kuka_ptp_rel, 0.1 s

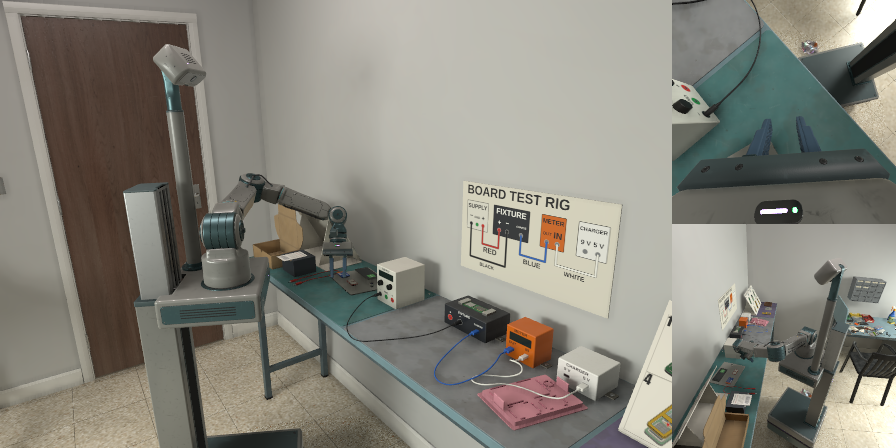R joints -88 78 -71 106 -125 -69 94, 421 228 94, -6 -44 -90, -99 14 0, 34. Torso joints 598. Base. Camera 332 -1324 701, 6 97 -26, 100 -7 -4

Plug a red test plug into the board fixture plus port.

PTP_REL {A1 -0.65, A2 0.55, A3 0.15, A4 -2.04, A5 0.03, A6 -4.36, A7 7.37}
